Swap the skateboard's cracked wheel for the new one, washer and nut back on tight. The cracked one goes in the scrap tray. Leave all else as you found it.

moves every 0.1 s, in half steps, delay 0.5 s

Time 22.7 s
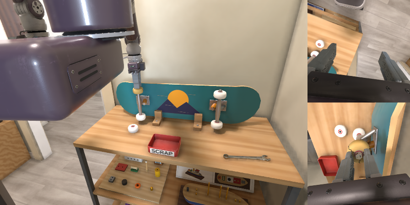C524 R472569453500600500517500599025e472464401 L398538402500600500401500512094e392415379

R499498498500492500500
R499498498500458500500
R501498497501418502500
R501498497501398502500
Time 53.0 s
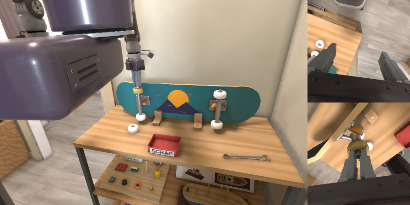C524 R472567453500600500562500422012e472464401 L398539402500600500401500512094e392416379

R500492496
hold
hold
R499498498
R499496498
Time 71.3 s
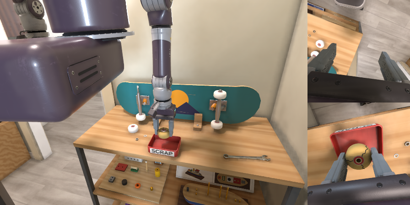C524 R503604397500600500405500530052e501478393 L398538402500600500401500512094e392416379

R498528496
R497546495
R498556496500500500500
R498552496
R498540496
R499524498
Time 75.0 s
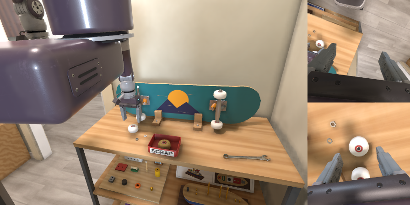C524 R462607435500600500406500534074e466490399 L398538402500600500401500512094e391416378

R501550497
R500546496
R499536498502500499500
R499520498
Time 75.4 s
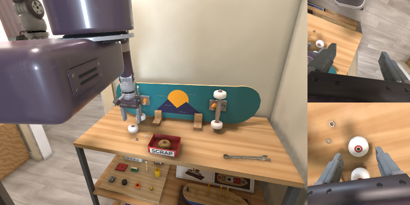C524 R462611435500600499406500534070e466494399 L398538402500600500401500512094e391416378

hold
hold
hold
R501498497500500500460
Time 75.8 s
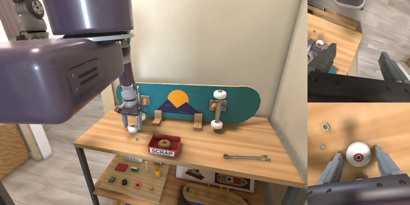C524 R462620435500600499406500534070e466505396 L398538402500600500401500512094e391416378

R501498497500500500460
R501498497500500500460
R499498498500500500490
R499498498500500500490
R500498500500500500490
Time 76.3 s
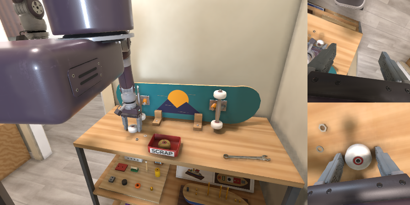C524 R462621435500600500406500534070e466506396 L398538402500600500401500512094e391416378

R502498499
hold
hold
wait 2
R499482498
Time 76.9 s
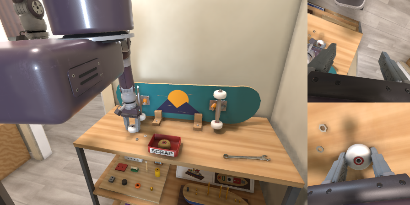C524 R462621435500600499406500534052e466506396 L398538402500600500401500512094e391416378

R499462498
R500436500
R503414501500498500500
R502396504500496500500
R503388505498494501500
R503384505497494499500
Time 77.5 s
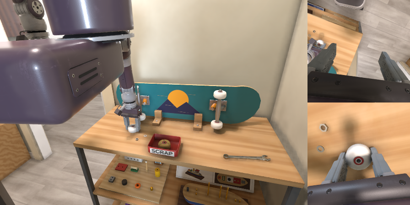C524 R462619435500600500406500534052e466502397 L398539402500600500401500512094e391416378

R505384506497492499500
R506382508497492499500
R506382512498492501500
R510384520498490501500
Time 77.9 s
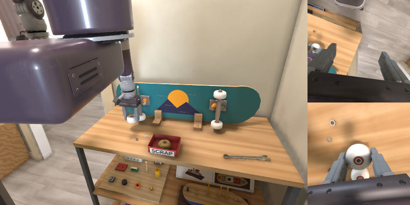C524 R463601435500600501405500532052e466481400 L398539402500600500401500512094e391416378

R516392532497488499500
R527428553499486498500
R536470569500486500500
R533502560500490500500
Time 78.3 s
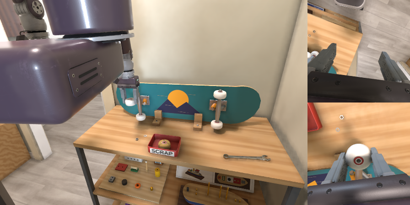C524 R464577437500600500404500527052e467459398 L398539402500600500401500512094e391416378

R523514540500494500500
R509512518
hold
hold
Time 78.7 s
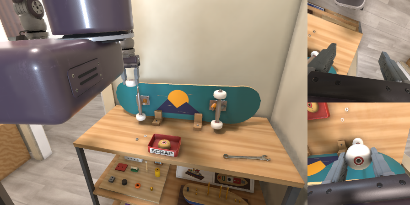C524 R468559445500600500402500518052e471454398 L398538401500600500401500512094e391416378

hold
R501506497
R501516497
R501518497
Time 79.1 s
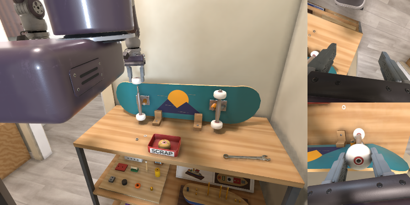C524 R472562453500600499401500515052e472459400 L398539402500600500401500512094e391416378

R501514497
R501510497
R498508496
hold
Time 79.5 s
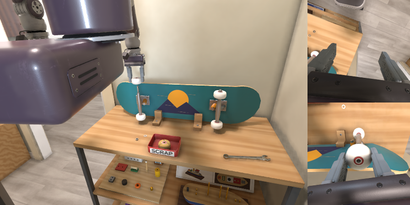C524 R472563453500600499401500515052e472461401 L398538402500600500401500512094e391416378

R499500498
hold
hold
R501506497
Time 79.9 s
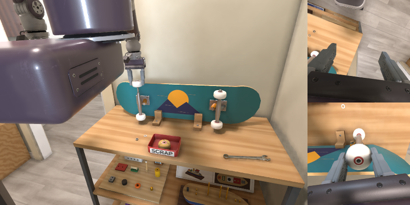C524 R472566453500600499401500515052e472463401 L398538402500600500401500512094e391416378

R501516497
R499524498
R499526498
R499524498
R499520498
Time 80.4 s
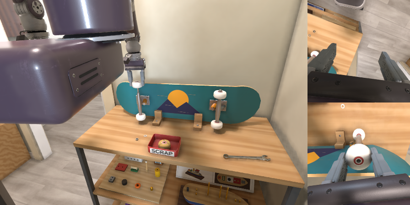C524 R472567453500600499401500515052e472464401 L398538402500600500401500512094e391416378

R499512498
R499506498
R499502498
hold
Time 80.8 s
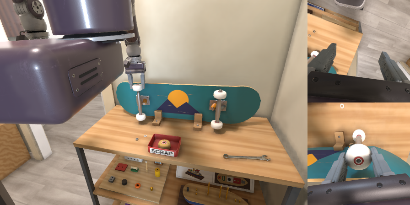C524 R472572453500600499401500515052e472469402 L398538402500600500401500512094e391416378

hold
R499498498
R499498498500500500514
hold
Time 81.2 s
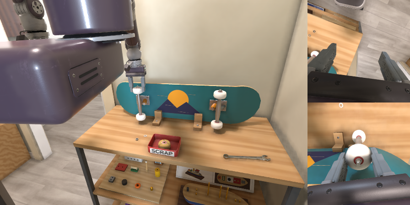C524 R472575453500600499401500515052e472471402 L398538402500600500401500512094e391416378

hold
hold
hold
hold
hold
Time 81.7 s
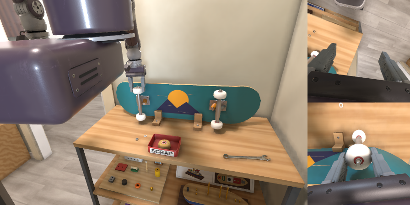C524 R472575453500600499401500515066e472471402 L398539402500600500401500512094e391416378

R501498497
R502498495
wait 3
R499482498
R500464496500500500494
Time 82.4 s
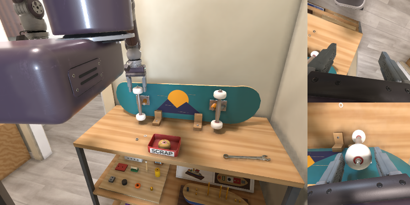C524 R472575453500600499401500515066e472470402 L398538402500600500401500512094e391416378

R502450474
R506450445500498500487
R507470413
R511498393500498500492
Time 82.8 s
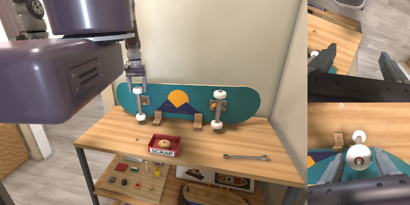C524 R472574453500600499401500515066e472469402 L398539402500600500401500512094e391416378

R512536397498496501500
R513568412498494501497
R515594436
R514606457500496500500
